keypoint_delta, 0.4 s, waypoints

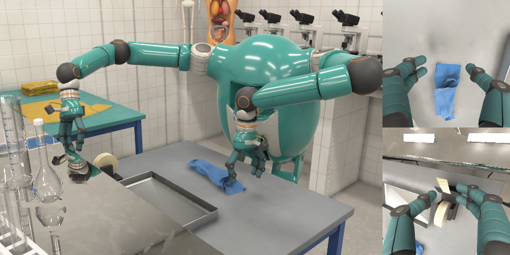R -366 414 1066, 11 90 -42, -76 34 55, 34, tips 0 -26 146, 12 25 147, -12 26 147. L 159 486 1010, 0 100 0, -86 0 -51, 70, tips 0 44 146, 12 -43 146, -12 -43 147. Base. Camera 556, 0 31 95, 100 1 0

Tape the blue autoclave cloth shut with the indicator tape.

R502511492495502503505497496t500504499i500496499m500497499 L501500500495500498503500503t500500500i500499500m500500500 B501500500
